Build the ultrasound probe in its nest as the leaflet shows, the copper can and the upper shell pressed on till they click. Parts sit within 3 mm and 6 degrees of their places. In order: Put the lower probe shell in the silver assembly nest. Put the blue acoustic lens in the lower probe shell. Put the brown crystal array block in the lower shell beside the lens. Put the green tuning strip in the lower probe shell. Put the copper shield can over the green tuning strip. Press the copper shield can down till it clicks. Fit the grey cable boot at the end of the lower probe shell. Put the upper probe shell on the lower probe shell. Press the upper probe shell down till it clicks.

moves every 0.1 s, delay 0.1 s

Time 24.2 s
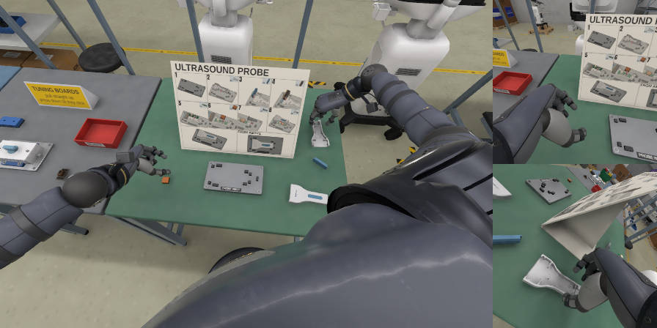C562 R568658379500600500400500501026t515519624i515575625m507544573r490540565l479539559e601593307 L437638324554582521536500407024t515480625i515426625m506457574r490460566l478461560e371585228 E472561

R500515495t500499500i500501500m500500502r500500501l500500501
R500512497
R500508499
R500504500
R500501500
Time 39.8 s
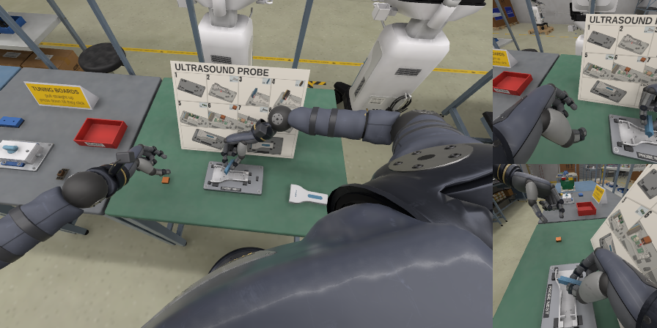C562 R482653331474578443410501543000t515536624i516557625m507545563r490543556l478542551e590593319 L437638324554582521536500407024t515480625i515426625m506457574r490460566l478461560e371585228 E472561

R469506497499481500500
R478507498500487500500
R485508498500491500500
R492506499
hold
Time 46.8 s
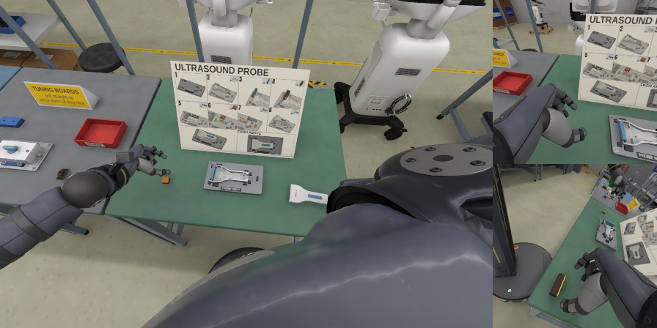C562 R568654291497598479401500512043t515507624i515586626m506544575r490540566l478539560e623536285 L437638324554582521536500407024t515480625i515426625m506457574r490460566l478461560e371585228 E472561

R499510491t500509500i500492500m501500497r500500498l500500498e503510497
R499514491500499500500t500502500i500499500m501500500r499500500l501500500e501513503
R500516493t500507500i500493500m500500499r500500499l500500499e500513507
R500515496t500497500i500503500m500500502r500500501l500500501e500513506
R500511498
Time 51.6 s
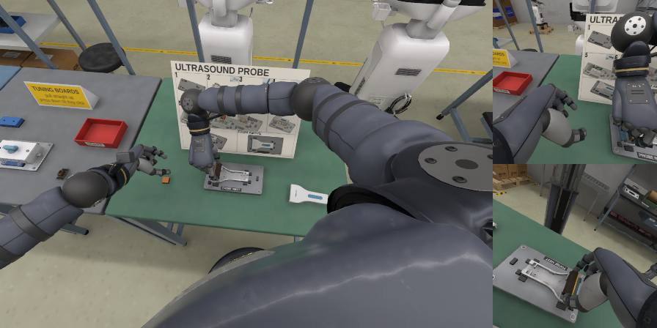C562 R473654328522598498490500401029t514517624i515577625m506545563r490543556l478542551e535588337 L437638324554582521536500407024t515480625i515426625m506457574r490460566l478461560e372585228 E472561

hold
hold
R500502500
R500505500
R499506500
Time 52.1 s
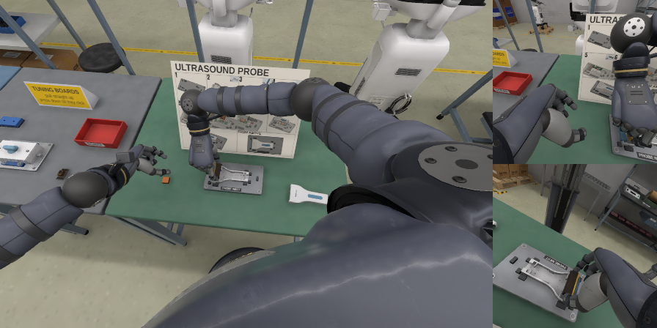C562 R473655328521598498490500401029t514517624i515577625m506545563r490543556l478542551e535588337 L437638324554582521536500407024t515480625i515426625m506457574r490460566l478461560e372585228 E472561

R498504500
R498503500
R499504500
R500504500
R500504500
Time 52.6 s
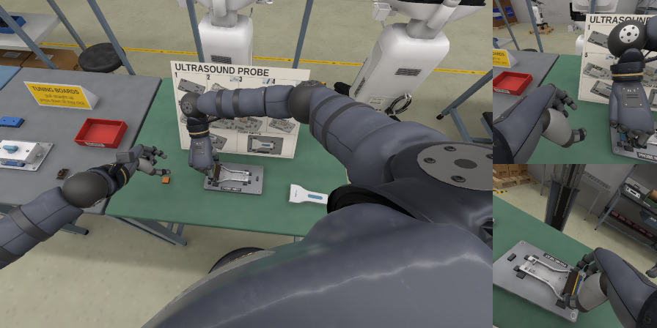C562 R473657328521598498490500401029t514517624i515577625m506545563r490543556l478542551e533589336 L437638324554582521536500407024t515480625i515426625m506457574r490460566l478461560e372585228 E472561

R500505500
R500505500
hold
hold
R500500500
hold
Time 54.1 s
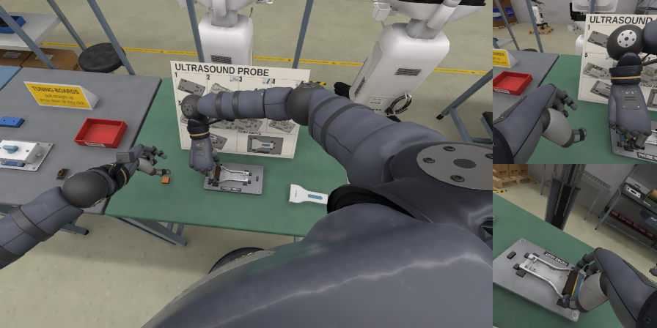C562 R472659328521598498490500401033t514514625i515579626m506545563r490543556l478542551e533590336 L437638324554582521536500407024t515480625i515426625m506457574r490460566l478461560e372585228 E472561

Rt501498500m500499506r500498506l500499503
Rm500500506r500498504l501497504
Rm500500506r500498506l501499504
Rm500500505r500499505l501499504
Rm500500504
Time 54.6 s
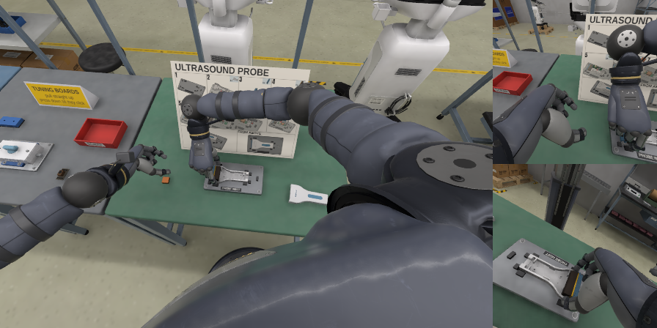C562 R472659328521598498490500401037t515511625i515582626m506544570r490541561l479539556e533590336 L437638324554582521536500407024t515480625i515426625m506457574r490460566l478461560e372585228 E472561

Rm500500502l500500502
R500498500r500500501
R500493500r500500501
R501488500500501499500
R501483499500501497500
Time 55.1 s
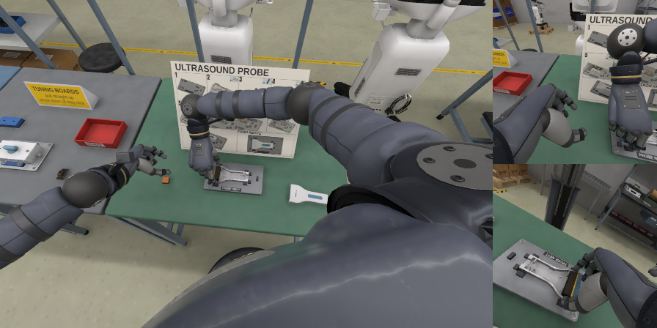C562 R472658328521598498490500401037t515511625i515582626m506544574r490540565l478539559e533590336 L437638324554582521536500407024t515480625i515426625m506457574r490460566l478461560e372585228 E472561

R502480497499500495500
R504479495499500491500
R505480493499500486500
R505483492498500484500
R506487492498500484500
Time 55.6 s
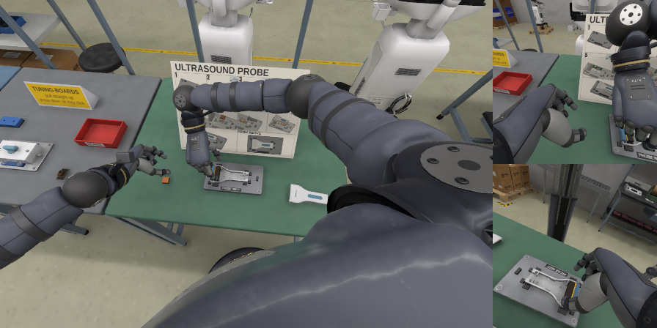C562 R474648326534594497489500401037t515511625i515582626m506544574r490540566l478539559e531586338 L437638324554582521536500407024t515480625i515426625m506457574r490460566l478461560e371585228 E472561

R505491493498500486500e485495499
R504495494499500489500e487493500
R503500496499500492500e490495499
R502502498e493496500
R501502499500500498500
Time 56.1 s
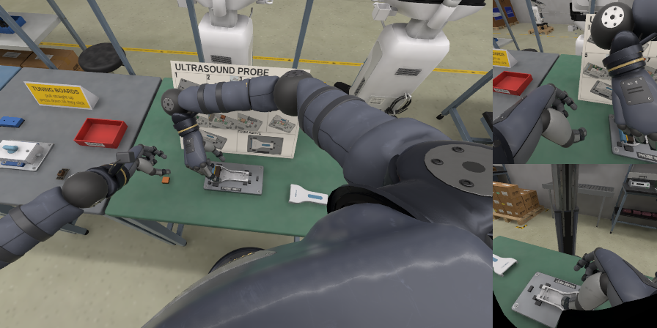C562 R478643323555583494489500401037t515511625i515582626m506544574r490540566l478539559e524583337 L437638324554582521536500407024t515480625i515426625m506457574r490460566l478461560e372585228 E472561

hold
hold
B501500501
B509500509
B521500524
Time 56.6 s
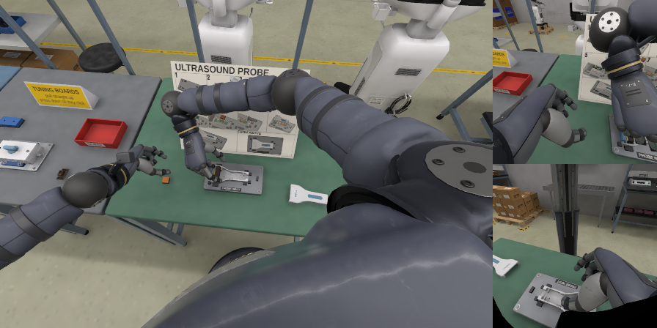C562 R478644323556582494489500401037t515511625i515582626m506544574r490540566l478539559e523583337 L437638324554582521536500407024t515480625i515426625m506457574r490460566l478461560e371585228 E472561

B535501540
R496502503 L495503503 B547502553
B555503561
R497501501 B558503564
B557503563
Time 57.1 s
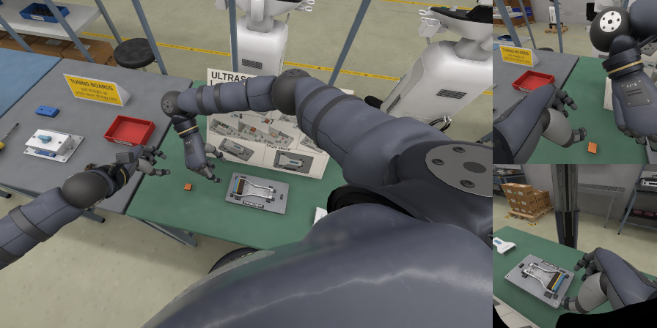C562 R478644322556582494489500401037t515511625i515582626m506544574r490540566l478539559e523583337 L436638324554582521536500407024t515480625i515426625m506457574r490460566l478461560e371585227 E472561

B553503558
B545502550
B534502537
B520501522
L503498498
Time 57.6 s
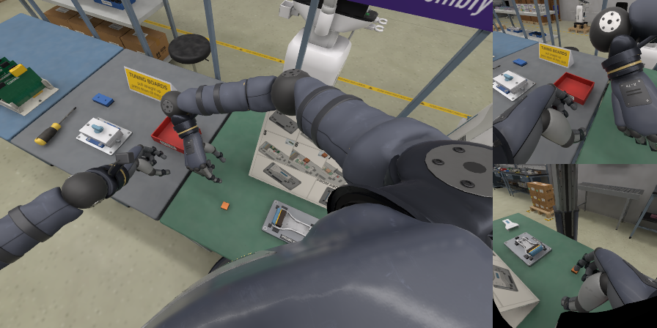C562 R478644322557582494489500401037t515511625i515582626m506544574r490540566l478539559e524583336 L437639324554582521536499407024t515480625i515426625m506457574r490460566l478461560e372585227 E472561

R504498497 L505497497
hold
hold
hold
hold
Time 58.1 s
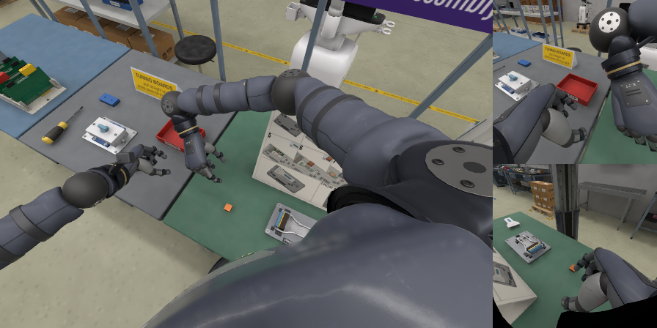C562 R478644323556583494489500401037t515511625i515582626m506544574r490540566l478539559e522583338 L436638325554582521536500407024t515480625i515426625m506457574r490460566l478461560e371585229 E472561

R500500500
hold
hold
hold
R503497507500501500500t500506500i500494500
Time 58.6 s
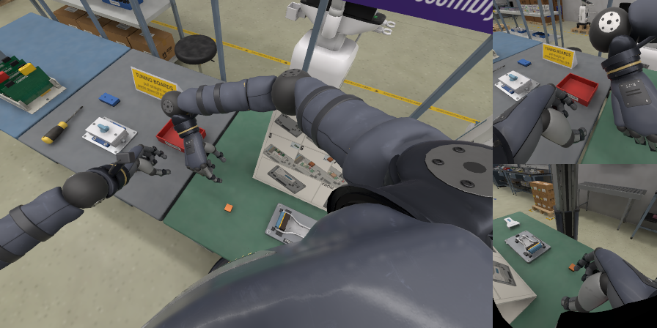C562 R478644323556582494489500401037t515511625i515582626m506544574r490540566l478539559e523583337 L437638325554582521536500407024t515480625i515426625m506457574r490460566l478461560e371585228 E472561

R508492514501503501500t500511500i500488500
R516487523502508502500t500511500i500488500
R522484530503514503500t500511500i500491500
R525483536504520505500t500504500i500494500
R526484538505524506500t500504500i500495500
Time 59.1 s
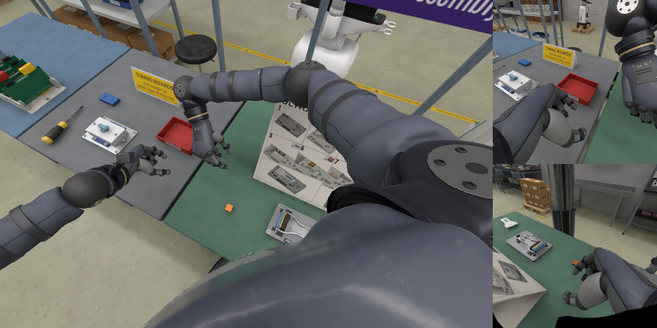C562 R484639332553584490477503403020t515522625i515570626m506544574r490540566l478539559e533579341 L437638324554582521536500407024t515480625i515426625m506457574r490460566l478461560e372585228 E472561

R528486539506526506500t500502499i500497499e550485506
R531488539506526505500t501507498i501492498m500500499r500500499l500500499e549485502
R534491539507526505500t500502500i500499500m500500501r500500501l501500500e550488497
R536495539507525506500e548491493
R539498537508525506500m500500501r500500501e548491490
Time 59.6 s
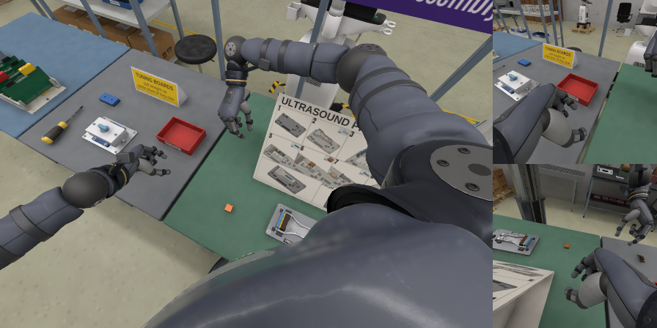C562 R499632352536591478435508424009t515529624i516563625m506544573r490540565l478539559e559572342 L437638324554582521536500407024t515480625i515426625m506457574r490460566l478461560e372585228 E472561

R542502536508525505500
R546505533508525505500i500501500
R550508531509525504500
R554511526509524503500
R556514522508522503500
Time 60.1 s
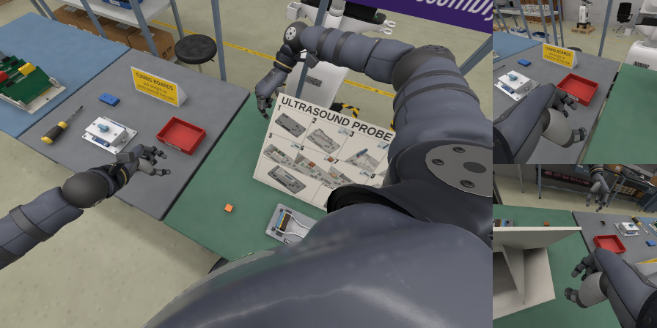C562 R522634371517596480407509463012t515527625i515566626m506544575r490540566l479539559e584569334 L437638324554582521536500407024t515480625i515426625m506457574r490460566l478461560e372585228 E472561

R557516517507521503500
R557517514506520503500e531491476
R558517512506520502500e527489478
R559518510507519502500
R559518507507519502500
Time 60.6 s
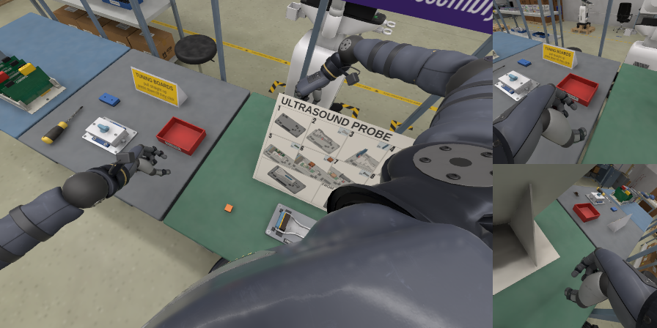C562 R552642380505599488400506503012t515527625i515566626m506544575r490540566l479539559e602566321 L437638324554582521536500407024t515480625i515426625m506457574r490460566l478461560e371585228 E472561

R558517506507518501500
R556517504506516501500
R552516501505513501500
R544513499503509501500
R536510498502505500500
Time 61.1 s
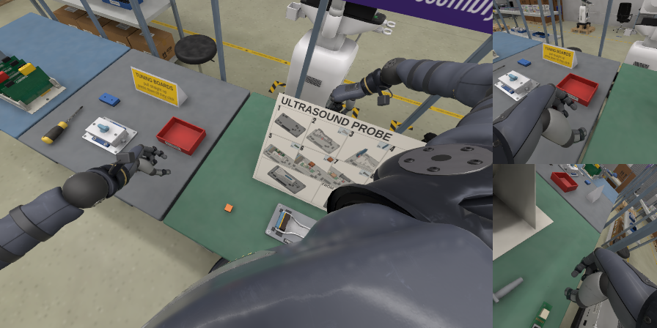C562 R583652383500600498406501534012t515527625i515566626m506544575r490540566l479539559e611563312 L437638324554582521536500407024t515480625i515426625m506457574r490460566l478461560e371585228 E472561

R525507497
R516505498
R508503499500500500500
hold
hold
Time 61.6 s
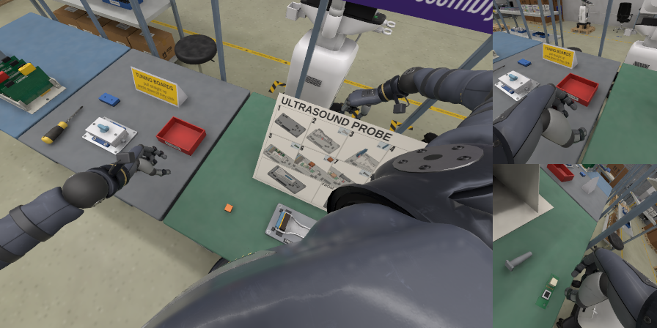C562 R595655382500600500408500539012t515527625i515566626m506544575r490540566l479539559e611564311 L437638324554582521536500407024t515480625i515426625m506457574r490460566l478461560e371585228 E472561

hold
R498501495t500501500i500499500
R497504490
R497509488
R497514489500499500500
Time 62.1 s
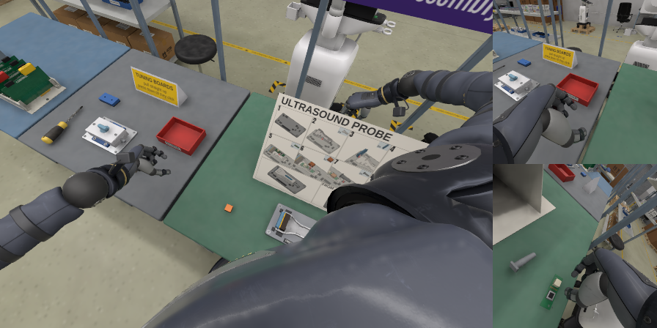C562 R595657380500600500408500539011t515528625i515565626m506544575r490540566l479539559e612563310 L437638324554582521536500407024t515480625i515426625m506457574r490460566l478461560e372585228 E472561

R497516491
R498516494
R499512498
R500508499
R500504499
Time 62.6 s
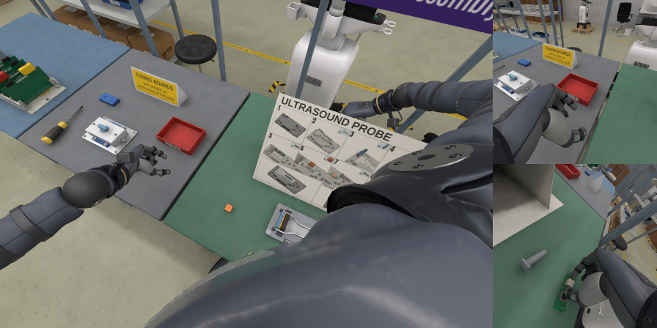C562 R594664376500600500407500538011t515528625i515565626m506544575r490540566l479539559e611566310 L437638324554582521536500407024t515480625i515426625m506457574r490460566l478461560e371585228 E472561

hold
hold
Rt501504500i500495500
Rt501505500
Ri500494500
Rt500505500i500496500
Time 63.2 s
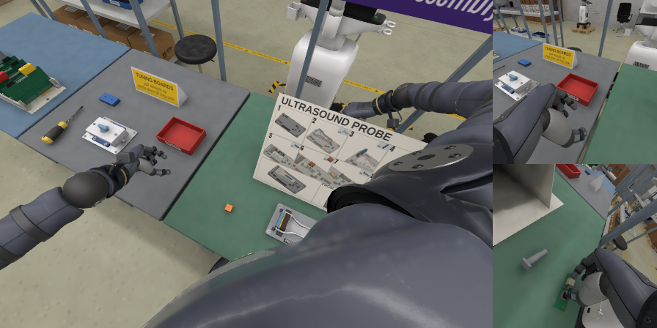C562 R594664377501600500407500538007t515531625i515562626m506544575r490540566l479539559e611566311 L437638324554582521536500407024t515480625i515426625m506457574r490460566l478461560e372585228 E472561

Rt500505500i500499500
Rt500501499i500497499
Rt501505498i501492498m500500499r500500499
Rt501508497i502488496m500500497r500500497l500500498
Rt501512497i502487496
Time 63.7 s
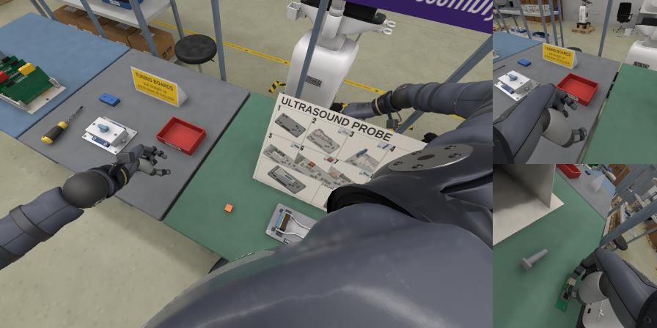C562 R594665376500600500407500538003t515533624i516559626m506544574r490540566l479539559e611566311 L437638324554582521536500407024t515480625i515426625m506457574r490460566l478461560e371585228 E472561

Rt501512496i502489496m500500497r500500497l501500497
Rm500500497r500500497
Ri502489496m500500497r500500497l501501497
Rm500500497r500500497
R500499500
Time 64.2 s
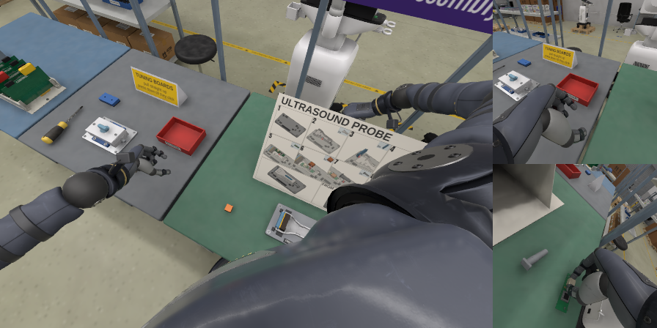C562 R594665376500600500407500538002t515534624i516558625m506544570r490540562l480539556e611567311 L437638324554582521536500407024t515480625i515426625m506457574r490460566l478461560e371585228 E472561

R498494501m500500497r500500497l500500498
R494489501
R485483502499500499500
R475479504498499499500m500500497r500501498l500501499
R463476507497498498500
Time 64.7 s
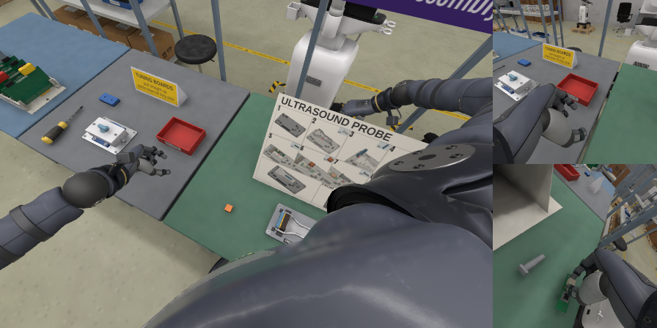C562 R590661377501600499407501538002t515534624i516558625m507544566r491540558l479540553e612563310 L437638324554582521536500407024t515480625i515426625m506457574r490460566l478461560e371585228 E472561

R453475509495497497500
R447476510494496496500t502512497m500501498r499501499l500501499
R444477509494496495500
R443478508495496495500
R443478507496496496500r500502499e481505521
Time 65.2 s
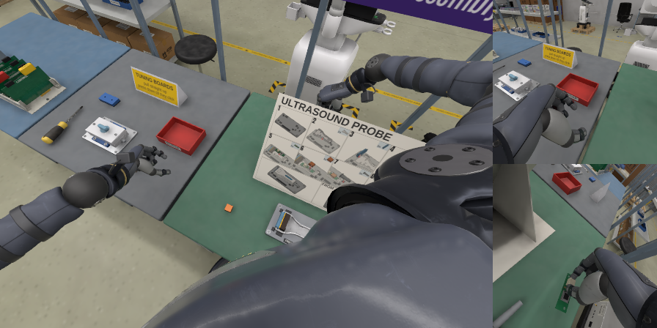C562 R566648381507599491406510532002t515534624i516558625m507545563r490541557l478541551e609563314 L437638324554582521536500407024t515480625i515426625m506457574r490460566l478461560e371585228 E472561

R443478504498496497500
R444477500499497497500
R444477496500498497500
R444476494502498498500
R445477489504498499500
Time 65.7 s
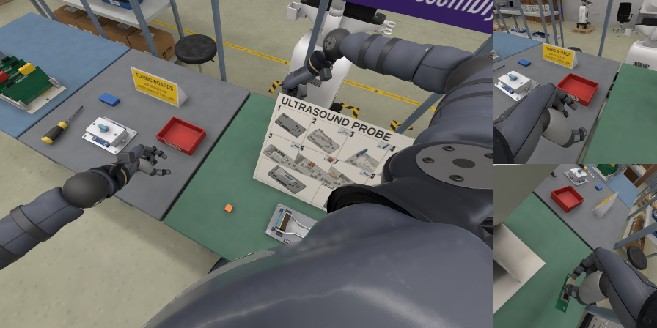C562 R536636382514598488405517525002t515534624i516558625m507545563r490543556l478541551e599565324 L437638324554582521536500407024t515480625i515426625m506457574r490460566l478461560e372585228 E472561

R446478485505498500500
R446480481505498500500e482497514
R447482477505497500500
R449486471505497501500
R452490465505497502500
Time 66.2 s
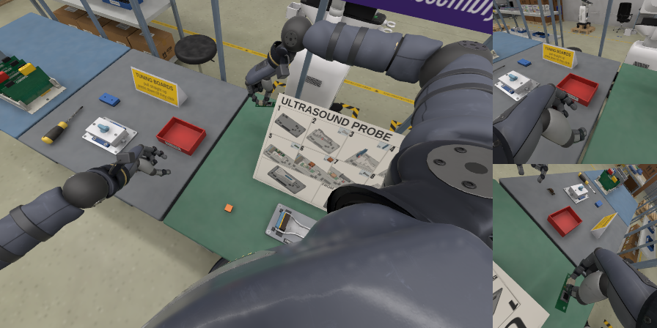C562 R507625375516599498404516522002t515534624i516558625m507545563r490543556l478541551e590565332 L437638324554582521536500407024t515480625i515426625m506457574r490460566l478461560e371585228 E472561

R457493459506497503500
R462497454507497505500
R472503451508496507500
R481507451509496508500
R489511458507497508500e505510495
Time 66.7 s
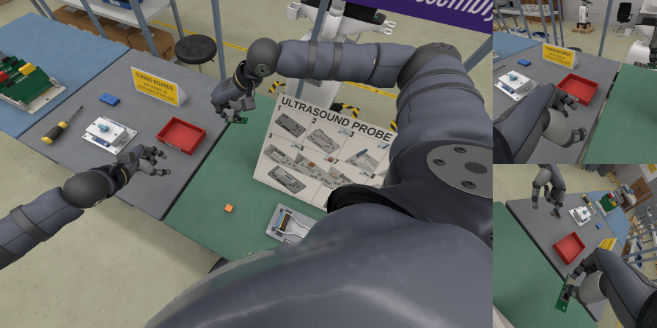C562 R485622353509599511402507518002t515534624i516558625m507545563r490543556l478541551e583569335 L437638324554582521536500407024t515480625i515426625m506457574r490460566l478461560e372585228 E472561

R494513467505497507500
R498513478503498505500
R499510486
R500506494
R500502498
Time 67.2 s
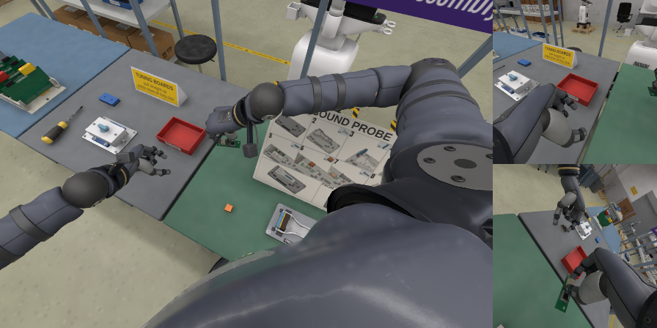C562 R481628337498598520401495514002t515534624i516558625m507545563r490543556l478541551e585574332 L437638324554582521536500407024t515480625i515426625m506457574r490460566l478461560e371585228 E472561

hold
hold
B496500496
B486500485
B472501471
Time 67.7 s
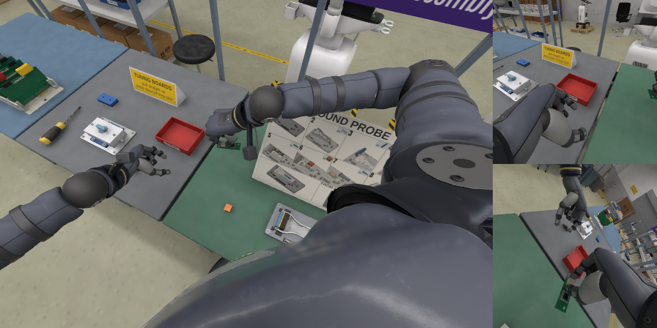C562 R481629337499598519401496514002t515534624i516558625m507545563r490543556l478541551e585574333 L437638324554582521536500407024t515480625i515426625m506457574r490460566l478461560e372585227 E472561

B458501461
R505497495 L505497496 B448501453
R503497495 L503497496 B442502444
B440502439
R499500500 B443502441
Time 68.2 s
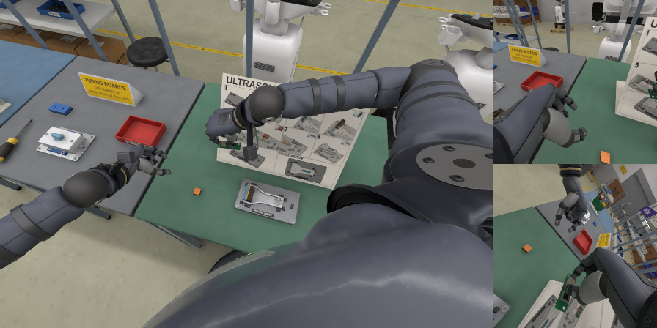C562 R481628337498598519401495514002t515534624i516558625m507545563r490543556l478541551e580574337 L437638325554582521536500407024t515480625i515426625m506457574r490460566l478461560e369585228 E472561

B450501448
B461500458
B474500473
B489499487
R495502503 L496502502
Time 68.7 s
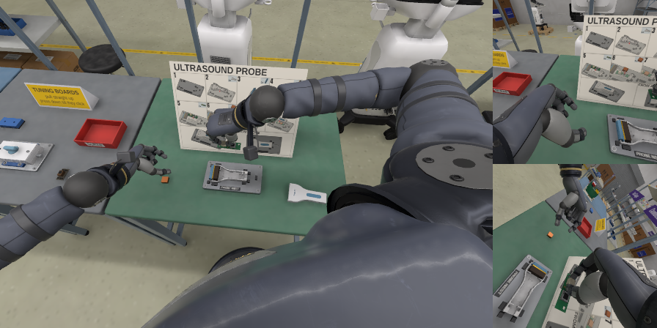C562 R480628337498598520401495514002t515534624i516558625m507545563r490543556l478541551e583574334 L436638325553582521536500407024t515480625i515426625m506457574r490460566l478461560e370585230 E472561

hold
hold
R502499499
hold
hold
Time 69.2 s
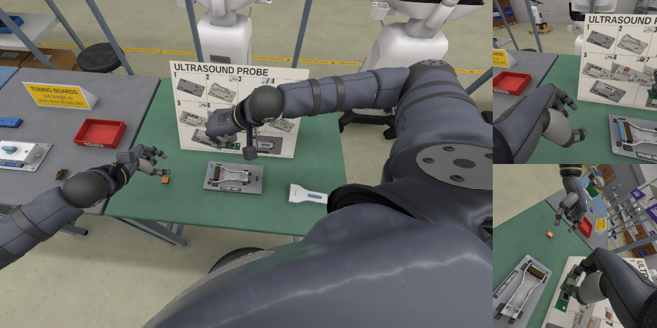C562 R481628337498598519401496514002t515534624i516558625m507545563r490543556l478541551e585574332 L437638324554582521536500407024t515480625i515426625m506457574r490460566l478461560e371585228 E472561

L499501501
hold
hold
R501504496 L495502500500502501500t500498500i499502500 B500500500
R501511493500499500500 L490506500499505503500t501491499i500507499m500500499r500500499l500500499
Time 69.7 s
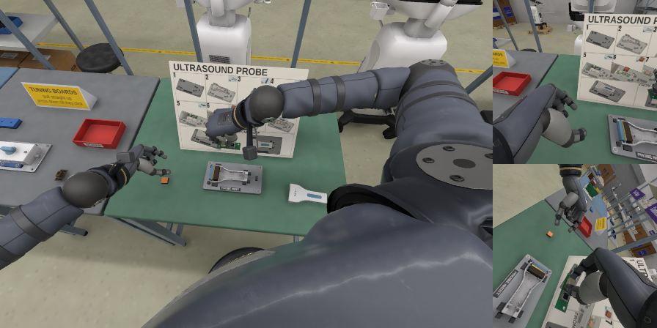C562 R481628337498598519401496514002t515534624i516558625m507545563r490543556l478541551e585574332 L437638324554582521536500407024t515480625i515426625m506457574r490460566l478461560e372585228 E472561

R500521490499499500500 L484512500498509505500t500498500i499502500m499500500r500500499
R499529489499499500500 L481518501498512506500m500500501r500499500
R500537487499498500500 L478522502498515507500i500498500m500500501r500500501l501500500
R501540487499498499500 L479523501499516508500i500499500
R501537488498498499500 L482521501500514508500
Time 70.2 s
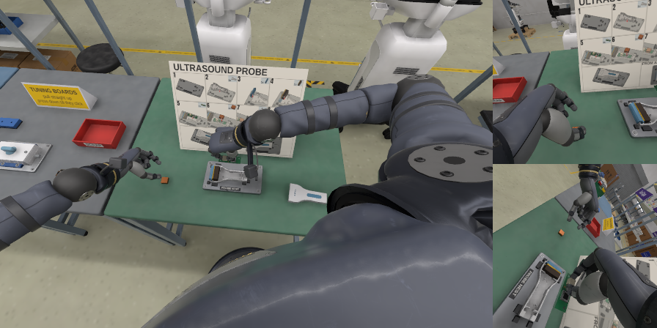C562 R481643331498598518401496511002t515534624i516558625m507545563r490543556l478541551e584581330 L427647324548587507516500401020t515478625i515429625m506457575r490460566l479461559e369578232 E472561

R500530491 L486519501500511506500
R501522494500499500500 L490515500499507504500e502486517
R500514496 L494512500500504503500
R500507498 L497506500500502502500
hold
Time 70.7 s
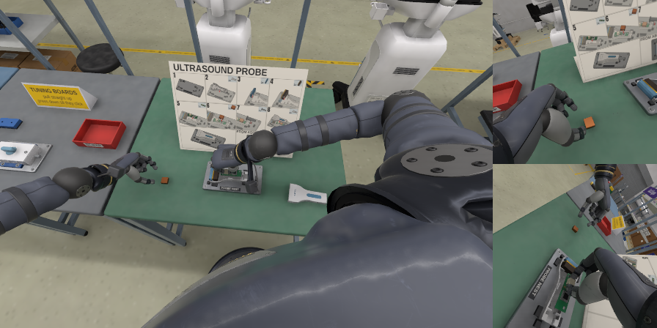C562 R481656327499599517401497510002t515534624i516558625m507545563r490543556l478541551e583588327 L421656324541591501501500400021t515478625i515428625m506457575r490460566l479461559e370570240 E472561

hold
Rt503512496
L501500500
R501501501500500501500
R501503501
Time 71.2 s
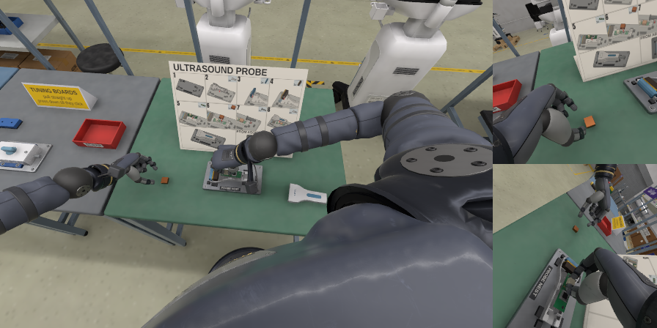C562 R481656327498599517401497510002t517534624i516558626m507545563r490543556l478541551e583588327 L421656324541591500501500400021t515478625i515428625m506457575r490460566l479461559e370570240 E472561

R501504500500500501500
R500504499
R500502499
R499501498499500500500
R500501500495500500500
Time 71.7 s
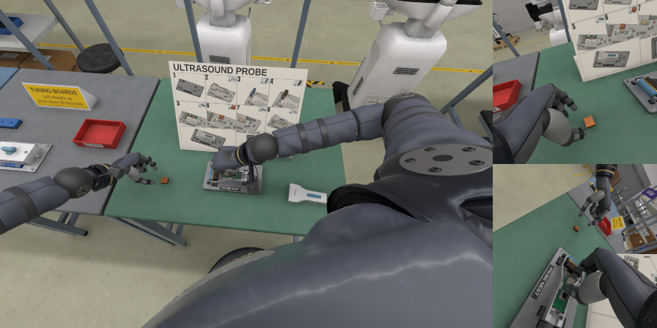C562 R481658327497599516401496510002t517534624i516558626m507545563r490543556l478541551e583589326 L421656325541591500501500400021t515478625i515428625m506457575r490460566l479461559e370570240 E472561

R500503502491500501500t500512496
R501503504489500501500
R501504504489500501500
R500504502493501501500
R499503501
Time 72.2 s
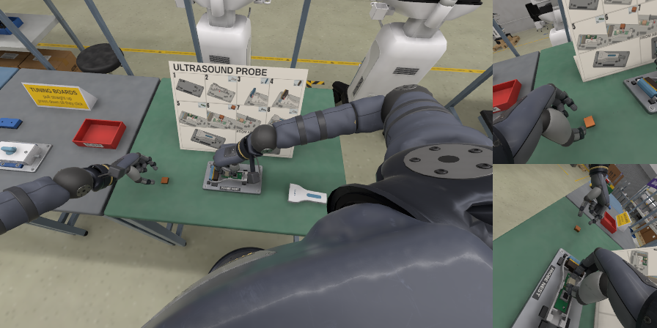C562 R481660328496600500401496510002t516535624i516558626m507545563r490543556l478541551e583586329 L421656324541591500501500400021t515478625i515428625m506457575r490460566l479461559e370570240 E472561

R500502499
hold
hold
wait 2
Rt501506498i501494498 L505502500500501500500t500497500i500501500
Rt500501500i500499500 L509505500500502500500t501493499i501506499m500500498r500500498l500500499
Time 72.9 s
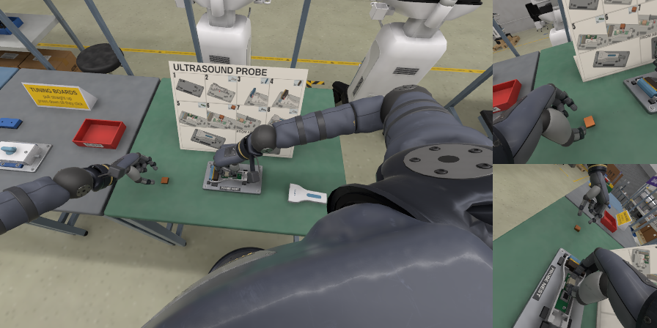C562 R481660328495600499401496511002t516535624i516558626m507545563r490543556l478541551e582586329 L421656324541591500501500400021t515478625i515428625m506457575r490460566l479461559e370570240 E472561

Rt500499500i500501500 L512510499500503500500t500498500i500501500m500500499r500500499l500500501
Rt500497500i500503500 L511514500500503500500t500494499i500505499m500500499r500500499l500500499
Rt500496500i499504500 L508516500t499500500i500499500m500500501r500500501l500500501
Rt500497500 L506516500t500502500
Rt500497500 L503512500i500499501
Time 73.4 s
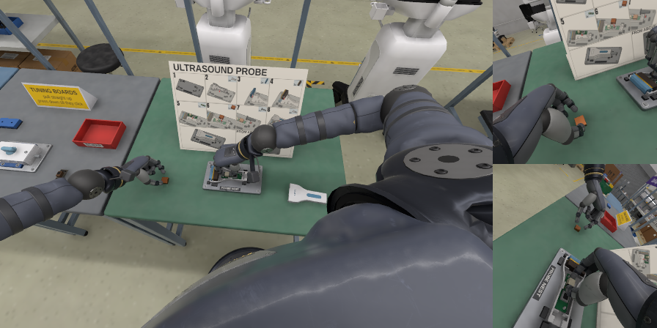C562 R481660328495600500401496511006t516532624i516561626m507545562r490543556l478541551e582586329 L426662324541591498496500400013t515472624i515432625m506457573r490460565l479461559e372574243 E472561

L501508500
Rt500497500 L500503500
hold
hold
Lt500496500i500505500
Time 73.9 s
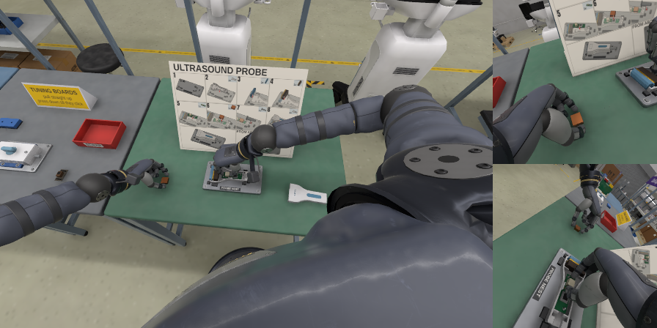C562 R481660328495600500401496511009t516530624i515564626m507545562r490543556l478541551e582586329 L427666324541591498497500400017t515475624i516431626m506457574r490460566l479461560e373577244 E472561

Rt500497501 Lt500495500
Li500506500
Lt500496500i500506500
Lt500496500i500506500
Lt500498500i500504499
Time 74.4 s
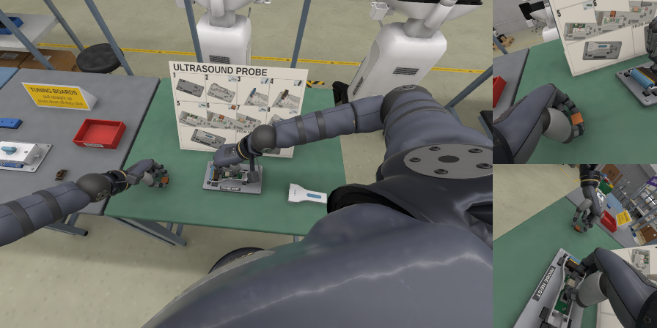C562 R481660328495600500401496511009t516530624i515564626m507545562r490543556l478541551e582586329 L427666324541591498497500400010t515471624i515437626m506457574r490460566l479461560e373577244 E472561

Lt501494498i501507497m500500498r500500498l500500498
L500501500t501489497i502511496m500500497r500500497l501500497
Rt500496501 Lt501488496
Lt501487497m500500497r500500497l501499497
Li501511497m500500497r500500497
